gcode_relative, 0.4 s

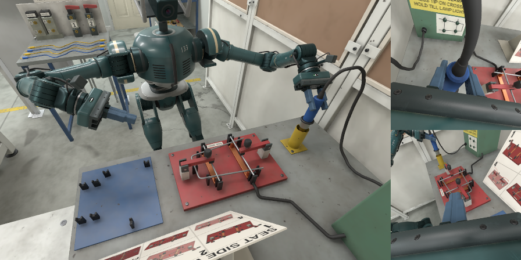R 488 -234 268, 34 85 -41, 93 -37 0, 0. L 606 369 216, 81 -22 -54, -26 -96 0, 33. Base. Camera 940 -232 635, -65 28 -70, 39 92 0

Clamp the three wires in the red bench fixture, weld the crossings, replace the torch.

T2 G91 G1 X-0.3 Y-2.9 Z69.3 A-0.1 B0.1 C-0.5 S0.0
